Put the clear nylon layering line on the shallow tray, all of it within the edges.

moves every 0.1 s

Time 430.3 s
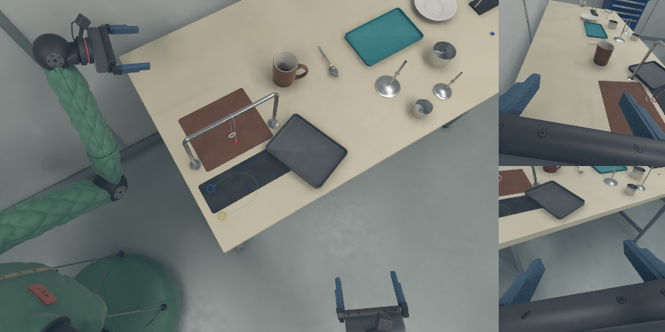C572 R558704251508552585594467511110e502776151 L421695401587536533534505406110e369787328

R498498500500500500497 L499499499
R495499504
R490501510500498501490 L498498500
R482505520499497502500 L498498500
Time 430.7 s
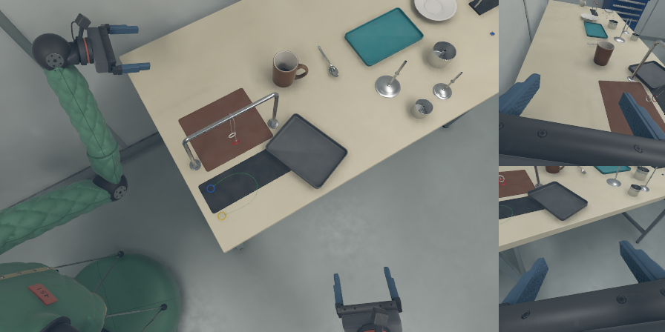C572 R555705255506552585594468513100e503776151 L421695401587536533534505406110e369787328

R473508530498496503491
R466510538498494504500
R464511541498494505492
R463511542498494505500
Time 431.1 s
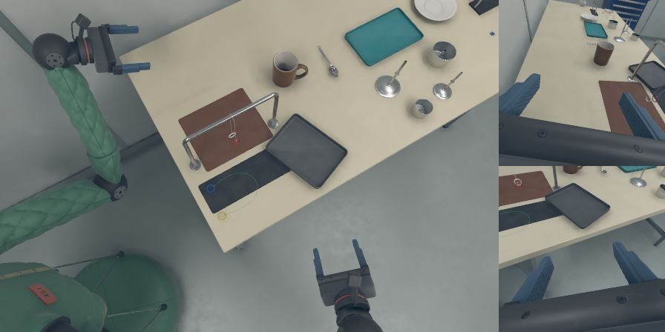C572 R542710271496555583595475521083e504775153 L421695401587536533534505406110e369787328

R462511543498493505491
R462511543498493505500
R463511542498493505492
R462511543498494505500
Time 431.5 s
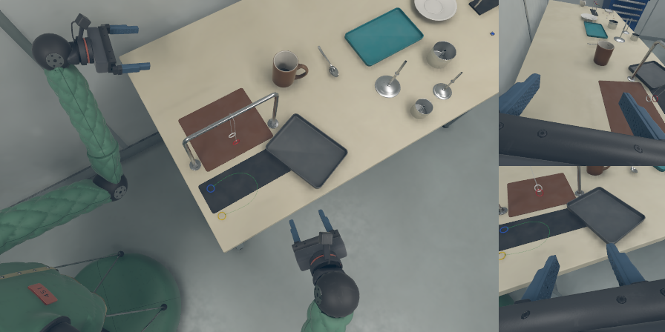C572 R526716289484557580594483531066e509771158 L421695401587536533534505406110e369787328

R462511542498494505492
R462511543498493505500
R463511542498493505491
R462511543498494505500e512496532
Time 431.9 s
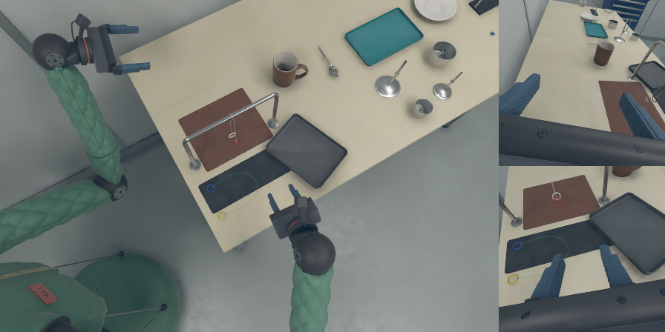C572 R511722308472559576591491540049e516766166 L421695401587536533534505406110e369787328

R462511543498494505494e509502538
R464511542499494504500e506507542
R465513542499494504497e502512544
R466516541499495504500e498516545
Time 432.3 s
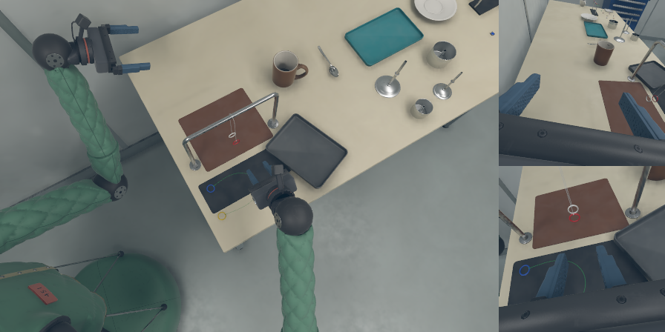C572 R496728326462559571588498548040e519767183 L421695401587536533534505406110e369787328

R470517538e494517541
R476516531500499501500
R483512522
R491506511
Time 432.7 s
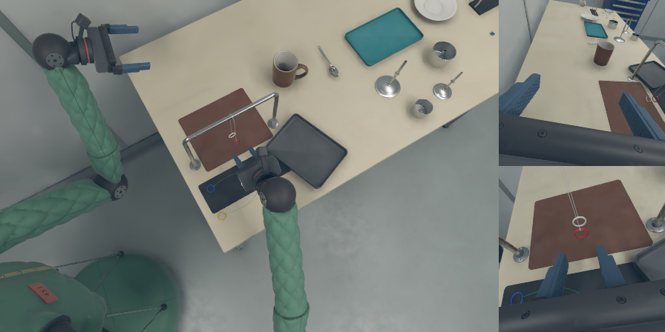C572 R487735338460559570587500549040e517773196 L421695401587536533534505406110e369787328

R496502504
hold
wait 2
R499498500
hold
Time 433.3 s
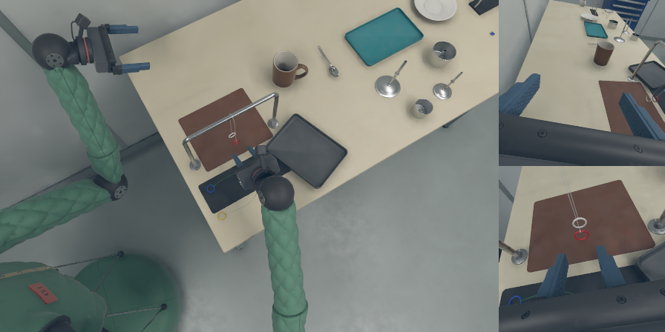C572 R487735339460558571587500549040e516774197 L421695401587536533534505406110e369787328

R498496499
hold
R498497499500499500500
hold
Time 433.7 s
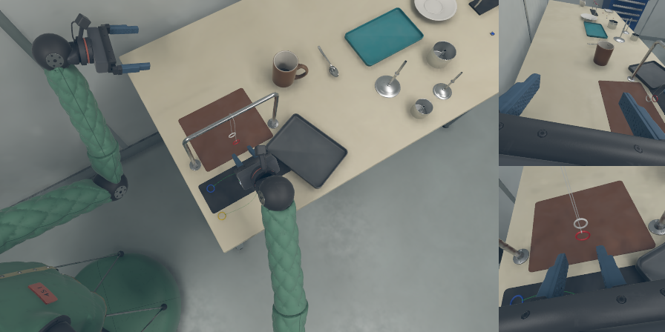C572 R487735339459558570587500550040e516773197 L421695400587536533534505406110e369787328

hold
R497501505
R495504511500501500500
R493507517
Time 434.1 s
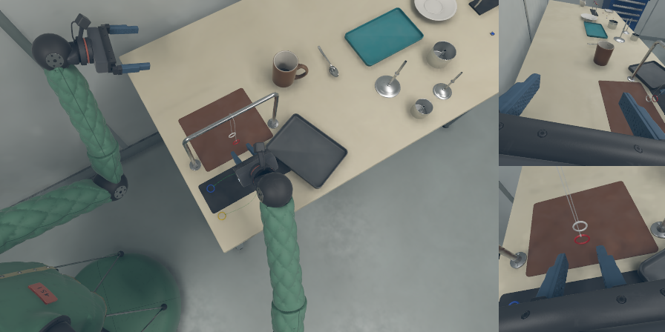C572 R486736342460558571587500549040e516774199 L421695401587536533534505406110e369787328

R491508520
R490506519
R492502513
R495501506
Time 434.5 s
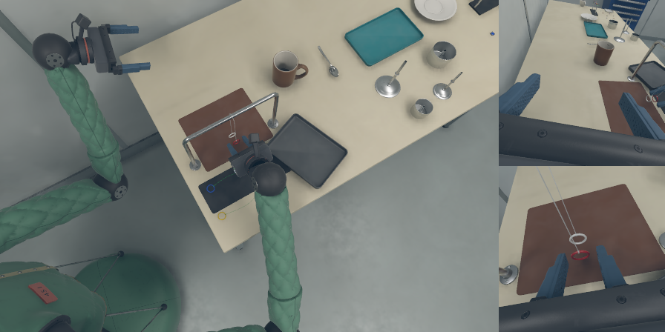C572 R482739349460558570587500549040e514777206 L421695401587536533534505406110e369787328

hold
hold
R499498500500500500480
hold
R498498500
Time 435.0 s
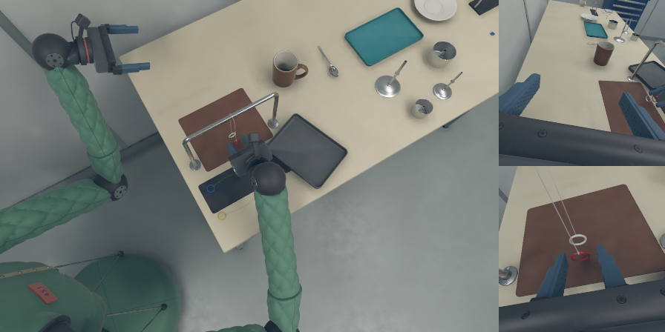C572 R482739349460558570587500549033e514777207 L421695401587536533534505406110e369787328

hold
hold
hold
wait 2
R503495493
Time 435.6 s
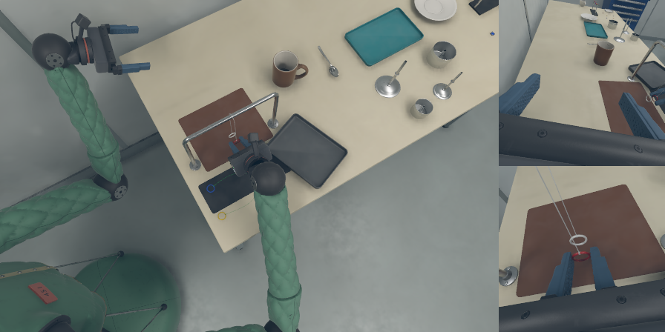C572 R482739349460558570587500549024e514777207 L421695401587536533534505406110e369787328

R507492485
R512486475501500500500
R516479468
R519469464
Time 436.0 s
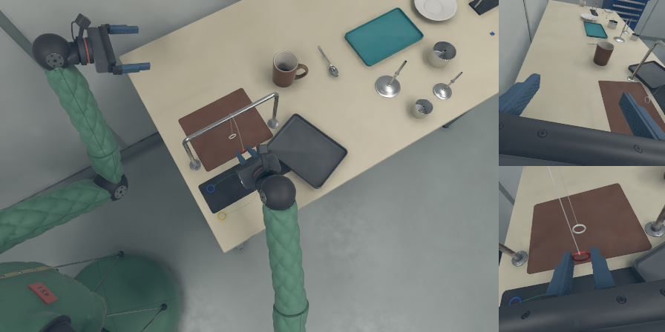C572 R489732338460558571587500549024e517773197 L421695400587536533534505406110e369787328

R518463465500500500500
R516455470
R513449475501500500500e511480496
R507446485
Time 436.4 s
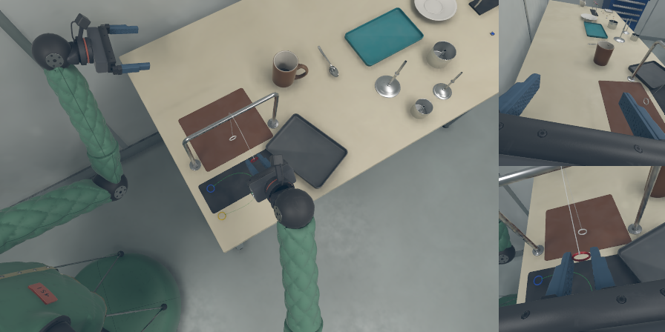C572 R495713326460557572587499549024e522763190 L421695400587536533534505406110e369787328

R502444493501500501500
R497443502 L498499500
R493443508
R491449512e510478539
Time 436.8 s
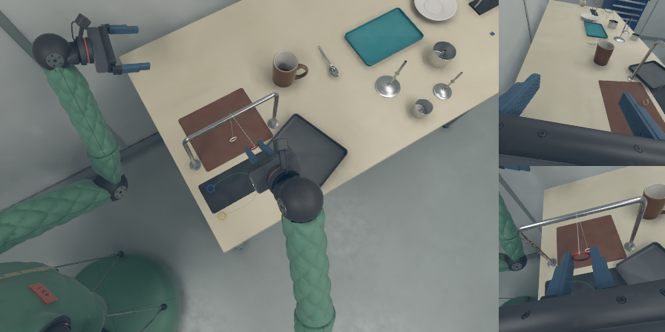C572 R495690327460557572587500549024e528751201 L421695401587536533534505406110e369787328

R490458513501500500500e506482536
R490463514e513463511 L499498499
R491469512501499500500e518444486
R493475509e516443477
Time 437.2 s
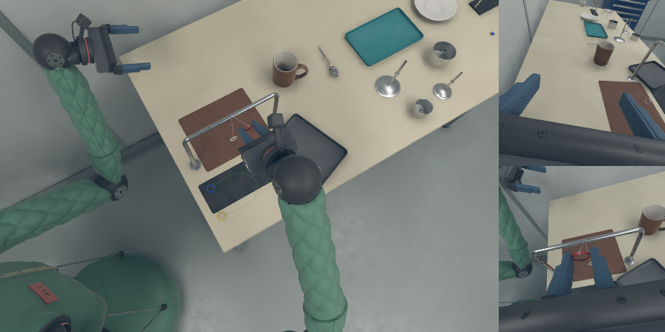C572 R491676333459556572587500550024e534734206 L421695400587536533534505406110e369787327

R493479509e511451482 L498498499
R493479511501501501500e508454488
R493480511e506458490 L499499500
R493481510501500500500e504460494
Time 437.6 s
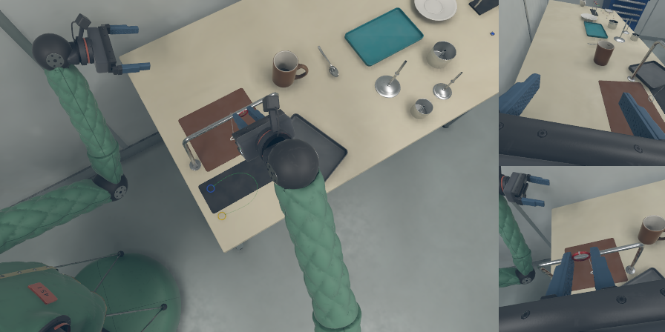C572 R488668338459555572587500549024e538712200 L421695401587536533534505406110e369787327

R492481510e503465497
R491481511501500500500e502467500
R492481512e500469503 Le500501498
R492480511e500470503
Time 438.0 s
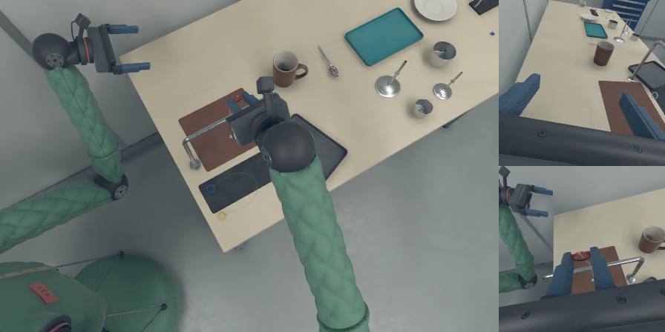C572 R486661343459555573587500549024e539697200 L421695401587536533534505406110e369787328

R491480512e499470506
R490478513e498468507
R490477514501500500500e497470509
R490473515e496468512
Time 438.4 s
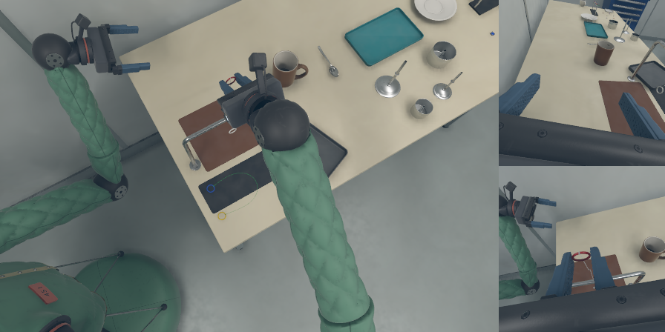C572 R482652349458554573587500550024e538683202 L421695401587536533534505406110e369787328

R489466515e494464516 L499498499
R488457516e492461519
R492448512e492466520
R498445506e492473521
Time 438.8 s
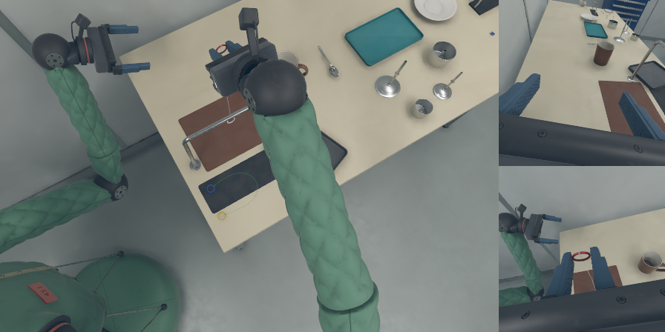C572 R479634354458554573587500550024e535666209 L421695401587536533534505406110e369787327

R505443500e492474514
R509446498e491474514
R513455496499501499500
R517466496498501499500
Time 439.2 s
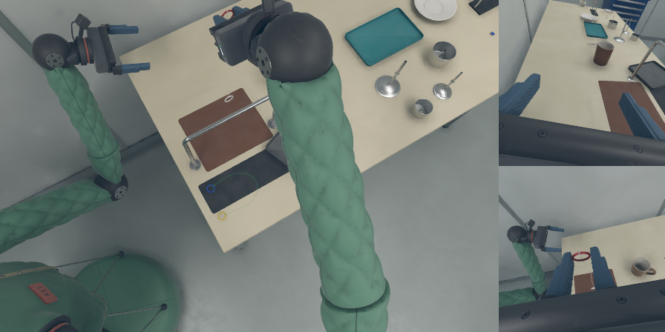C572 R484613354459555573587500549024e531655213 L421695400587536533534505406110e369787327

R522481496498500499500
R526491494498500499500
R530497493498500498500
R533499492498500498500e501503499
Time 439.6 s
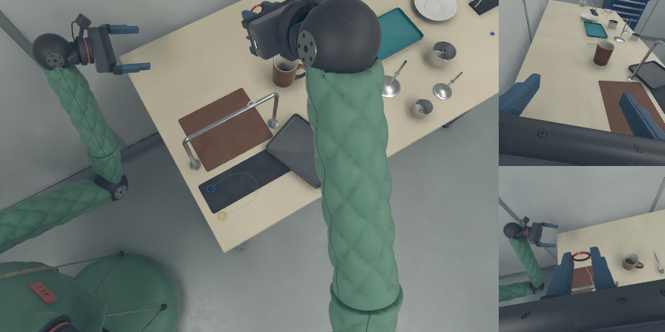C572 R495610352460558571587500549024e531654214 L421695400587536533534505406110e369787327

R536504492498500499500e502505497
R540510491498500499500
R542519491498500498500
R542525491498500498500
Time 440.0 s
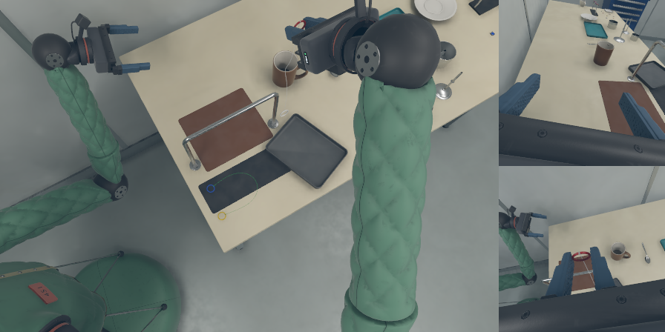C572 R515616348461561569587499550024e532658210 L421695400587536533534505406110e369787327

R542529492498500499500
R543531491498500499500e505515491
R540531491498500498500e504513491
R538530491498500498500e504515495
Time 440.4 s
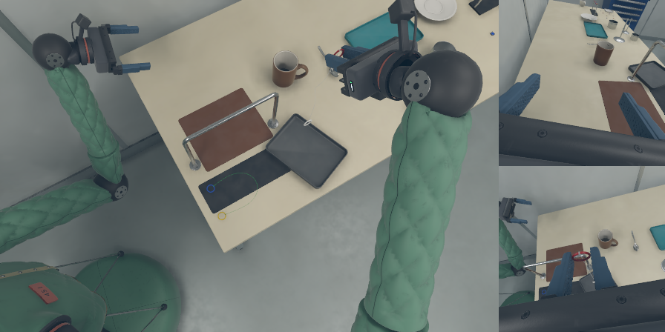C572 R533630344462563567587500550024e534664205 L421695400587536533534505406110e369787327

R535532493497501498500e505520501
R532533494
R527532495498500499500
R523531494498500498500
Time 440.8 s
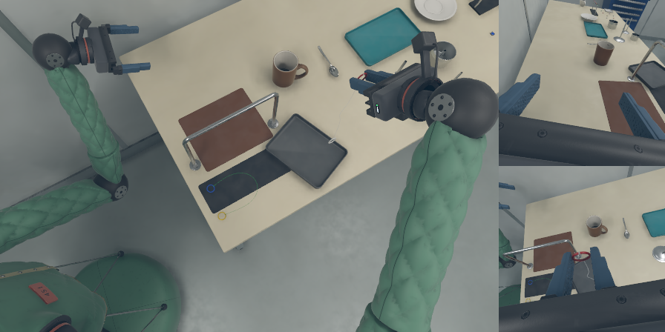C572 R547645342463566565587500550024e536672202 L421695400587536533534505406110e369787327

R518530495497500498500
R515530496
R511528497498500499500
R508526497498500499500e501507498
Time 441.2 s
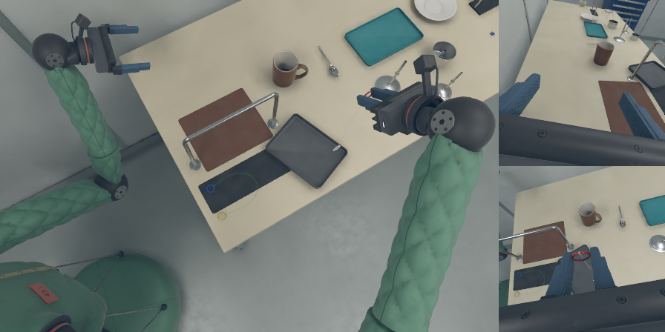C572 R554658341464569563587500550024e537677200 L421695400587536533534505406110e369787327

R504518499e501505501
R500509499499500499500
R498505500
hold
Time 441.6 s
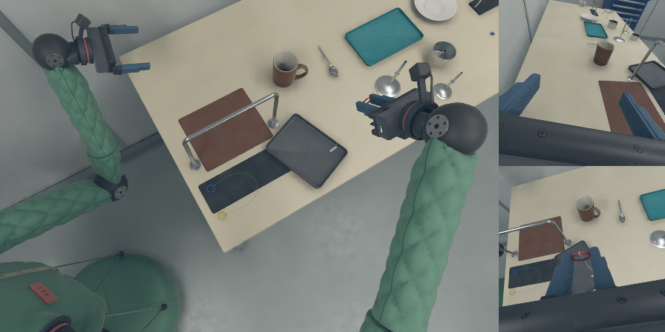C572 R555663341465570562587500550024e537678198 L421695400587536533534505406110e369787327

hold
hold
hold
hold
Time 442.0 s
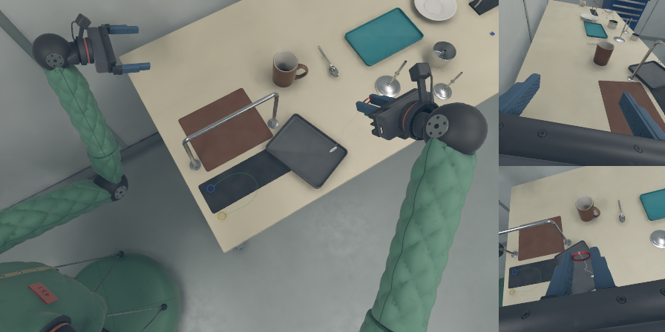C572 R555663341465570562587500550024e537678198 L421695400587536533534505406110e369787327

R498497499
R497497499
hold
R498498499
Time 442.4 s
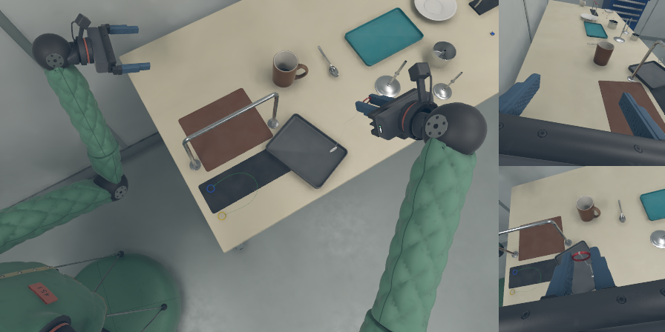C572 R554663340465570562587500550024e537678198 L421695400587536533534505406110e369787327

hold
hold
hold
hold
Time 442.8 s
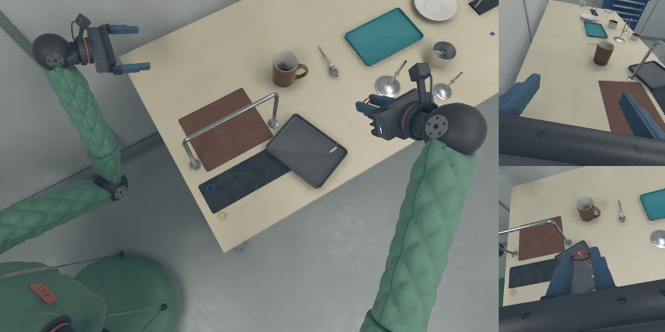C572 R554663340465570562587500550024e537678198 L421695400587536533534505406110e369787327

hold
hold
hold
R499507500
R499516502
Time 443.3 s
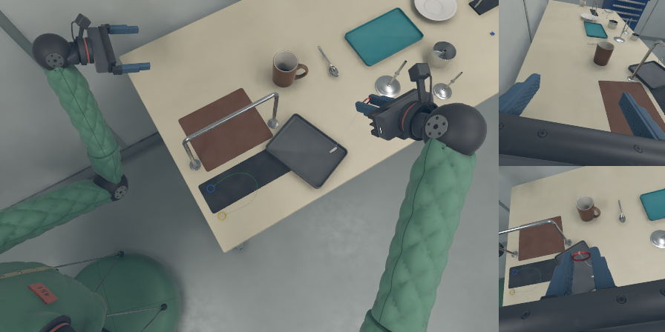C572 R554664340465570562587500550024e537679198 L421695400587536533534505406110e369787327

R496522507501500500500
R491523514
R486527519
R484528522e501507514
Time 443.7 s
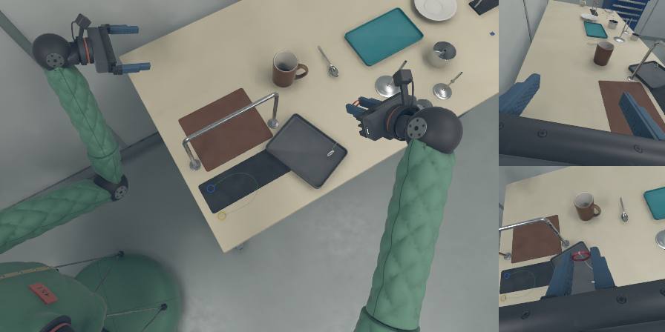C572 R552675346465570562587499550024e538682199 L421695400587536533534505406110e369787327

R484536522e501508513
R484541519
R484547509
R483547498
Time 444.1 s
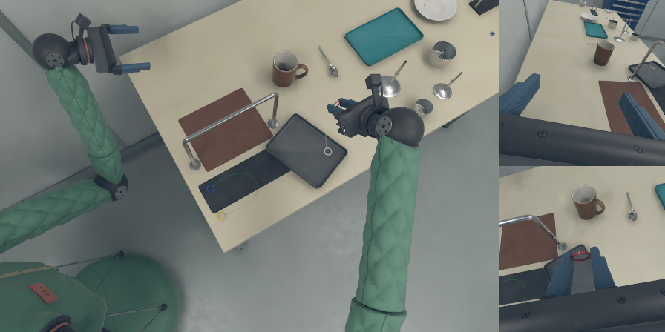C572 R545693354465570562587500550024e538687200 L421695401587536533534505406110e369787327

R482545485
R481543477e500515476
R483542472e498512471
R487542471e498513473
